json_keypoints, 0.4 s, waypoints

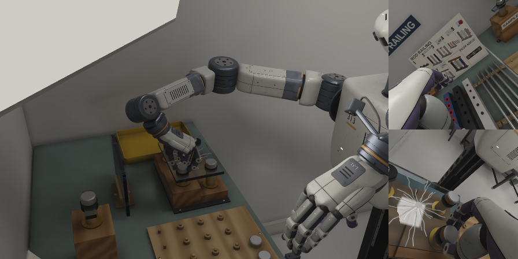R 550 -219 925, 1 1 -100, -96 27 0, 26, tips 16 26 124, 24 67 125, 6 68 125, -10 43 56, -22 41 51. L 459 305 1137, 0 0 -100, -100 0 0, 96, tips 15 12 123, 21 -106 124, 4 -106 125, -13 -107 122, -28 -104 102. Base. Camera 798 692 1596, -26 -83 -50, -96 30 0
{"right": {"points": [548.8, -220.4, 1045.2, 572.1, -224.9, 925.3, 527.5, -212.4, 925.1], "thumb": [15.9, 26.0, 124.2], "index": [24.1, 67.2, 125.3], "middle": [5.7, 67.6, 125.2], "ring": [-10.0, 43.3, 55.6], "little": [-21.8, 41.5, 50.9]}, "left": {"points": [459.4, 305.1, 1257.2, 401.4, 305.1, 1137.2, 517.4, 305.2, 1137.2], "thumb": [15.1, 12.0, 123.1], "index": [21.1, -105.7, 124.2], "middle": [4.0, -106.2, 125.3], "ring": [-12.5, -106.9, 121.5], "little": [-28.1, -104.4, 102.2]}, "base": [0.0, 0.0, 0.000]}

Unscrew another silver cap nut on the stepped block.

{"right": {"points": [549.8, -217.9, 1045.7, 573.8, -216.1, 925.6, 525.7, -221.2, 925.7], "thumb": [15.8, 23.8, 124.2], "index": [24.4, 69.3, 125.4], "middle": [5.8, 69.8, 125.3], "ring": [-10.2, 43.6, 55.3], "little": [-21.3, 41.5, 50.9]}, "left": {"points": [459.6, 305.7, 1256.9, 401.6, 305.6, 1136.9, 517.6, 305.6, 1136.9]}, "base": [0.0, 0.2, 0.000]}
